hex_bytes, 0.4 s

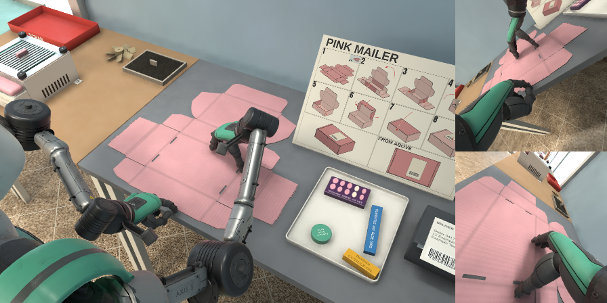R -38 768 717, -1 100 4, -67 -4 74, 96, tips 15 -12 123, 21 106 124, 4 106 126, -13 107 122, -28 104 102. L -206 779 508, 4 100 7, -45 8 -89, 0, tips 32 -78 94, 29 -105 123, 5 -40 64, -10 -37 58, -22 -38 54. Base. Camera 783, -4 72 69, 100 5 0

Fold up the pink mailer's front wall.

8037FB80780080080000080080080080080080080C8077FA8008008008008008008017D97F0A0C8037FFFFF8008008007FA7BD7E7800800800800800800800800800800800800
